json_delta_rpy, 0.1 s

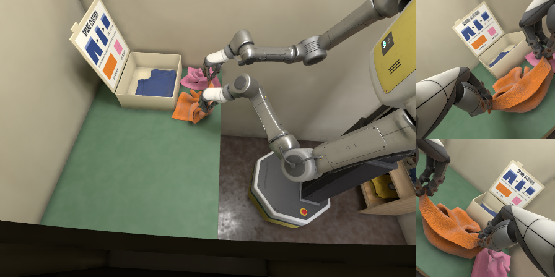R 681 -151 924, 15 5 -99, 94 31 16, 0, tips 17 42 135, 26 56 136, 6 55 136, -11 52 131. L 644 35 925, 17 0 -99, -99 -4 -17, 0, tips 17 -41 134, 25 -56 136, 8 -56 136, -11 -51 132. Base. Camera 520 609 1654, 10 -49 -87, -97 -25 3

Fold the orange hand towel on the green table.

{"right": {"position": {"x": 2.2, "y": 1.6, "z": 11.0}}, "left": {"position": {"x": 3.3, "y": 2.0, "z": 11.9}}}
